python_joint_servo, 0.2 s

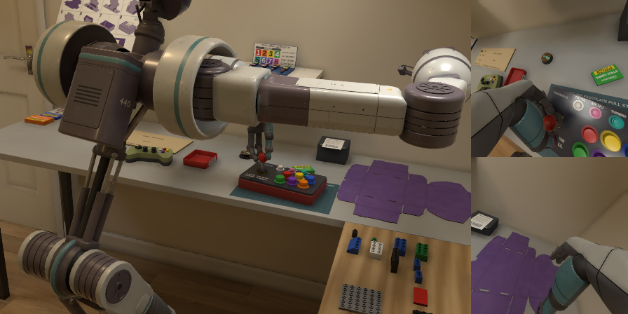R joints 122 84 -90 95 78 -60 23, 714 -635 282, 0 1 -100, 99 -16 0, 119, tips 21 -14 152, 30 130 154, 6 130 155. L joints 108 16 -91 102 78 -99 142, 603 -125 110, -31 -33 -89, -46 -77 45, 41, tips 21 -27 153, 33 -89 154, 9 -89 154. Torso joints 438. Base. Camera -881 -785 729, 83 43 -36, 48 -88 5
right.servo_j([2.132, 1.467, -1.572, 1.651, 1.353, -1.051, 0.403])
right.gripper.move(0.119)
right.move_thumb(0.021, -0.014, 0.152)
right.move_index(0.030, 0.130, 0.154)
right.move_middle(0.006, 0.130, 0.155)
left.servo_j([1.884, 0.280, -1.596, 1.778, 1.361, -1.730, 2.477])
left.gripper.move(0.041)
left.move_thumb(0.021, -0.027, 0.153)
left.move_index(0.033, -0.089, 0.154)
left.move_middle(0.009, -0.089, 0.154)
torso.move(0.438)
base.move(0.000, 0.000, 0.000)

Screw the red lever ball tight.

left.servo_j([1.884, 0.280, -1.596, 1.777, 1.362, -1.730, 2.475])
left.gripper.move(0.032)
left.move_thumb(0.021, -0.032, 0.153)
left.move_index(0.033, -0.085, 0.154)
left.move_middle(0.009, -0.084, 0.154)
